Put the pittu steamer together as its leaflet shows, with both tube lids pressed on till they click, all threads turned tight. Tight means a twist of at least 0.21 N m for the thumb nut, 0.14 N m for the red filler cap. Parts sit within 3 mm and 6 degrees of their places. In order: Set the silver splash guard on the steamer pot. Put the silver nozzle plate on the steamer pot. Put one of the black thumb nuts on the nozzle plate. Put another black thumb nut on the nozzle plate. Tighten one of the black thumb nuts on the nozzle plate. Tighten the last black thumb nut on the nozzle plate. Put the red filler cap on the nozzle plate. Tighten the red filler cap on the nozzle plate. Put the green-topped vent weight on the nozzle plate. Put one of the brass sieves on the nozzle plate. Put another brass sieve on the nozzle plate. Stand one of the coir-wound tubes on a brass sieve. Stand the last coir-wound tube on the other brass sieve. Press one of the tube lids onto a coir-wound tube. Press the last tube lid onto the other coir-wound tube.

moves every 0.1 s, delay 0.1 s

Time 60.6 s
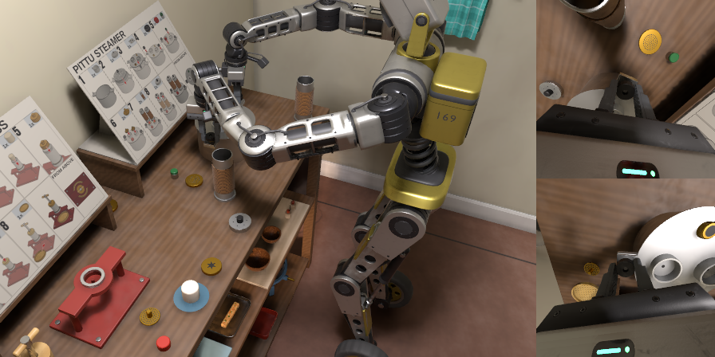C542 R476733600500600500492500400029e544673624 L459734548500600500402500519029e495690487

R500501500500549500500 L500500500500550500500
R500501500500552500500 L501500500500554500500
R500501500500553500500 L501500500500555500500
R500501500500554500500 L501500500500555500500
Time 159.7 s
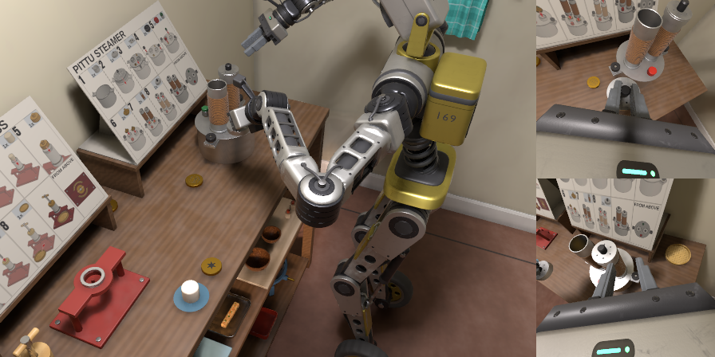C542 R484691601424562484479500598036e577658657 L479702534457566562583500556017e525675429

R524520535499506502500e539514516 L498470545500491500500
R520516529499504501500 L499472546501492500500
R514511520500502501500 L498474547501493500500
R509507512 L498476548500493500500
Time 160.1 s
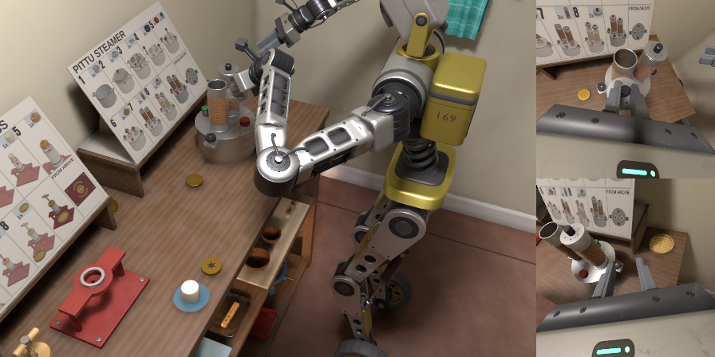C542 R493699615420560489487500599036e593664664 L478689553450566557575500566017e504677451

R505504506500501500500 L497481547500494500500
L497486545500495500500
L496493538500496500500
L495499529
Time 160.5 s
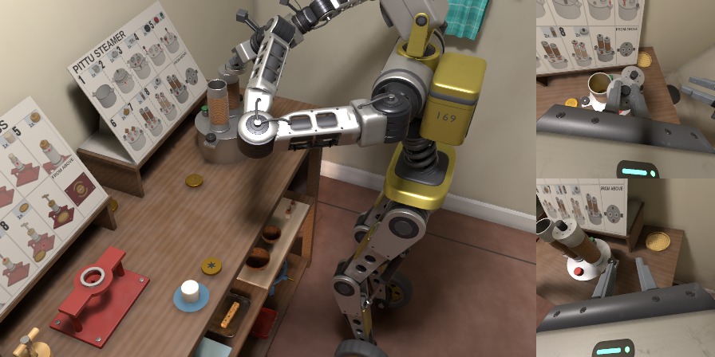C542 R495700617420559490488500599036e597666665 L477682573446566552569500572017e494673476

L494505515501499500500
L495508505501499500500
L497506500
hold
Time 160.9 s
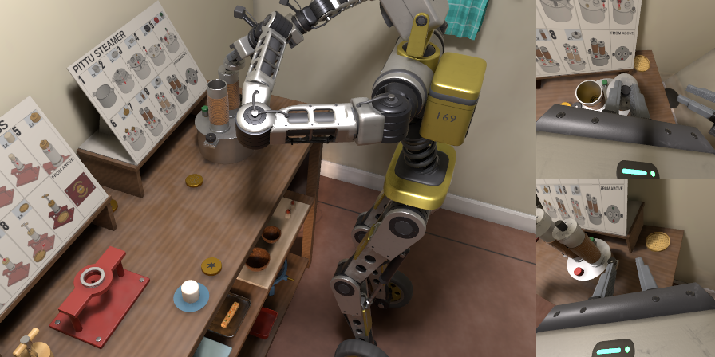C542 R495700617420559490488500599036e597666665 L474684579445566551567500574017e493673484

hold
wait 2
L497500497
L493501492
L487502485e502499482
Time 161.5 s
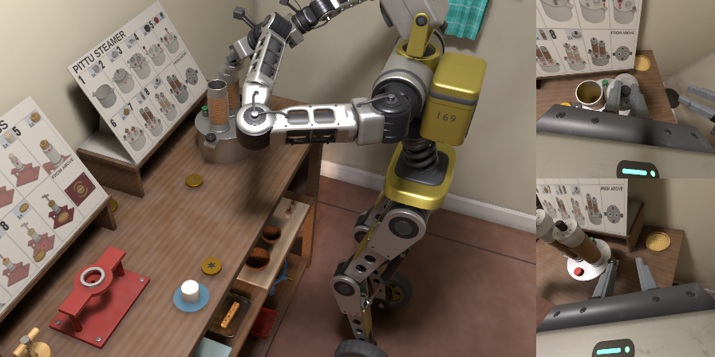C542 R495700617420559490488500599036e597666665 L474684578445566551567500574017e493673484

L482503480
L479504477
L480508478
L486511484
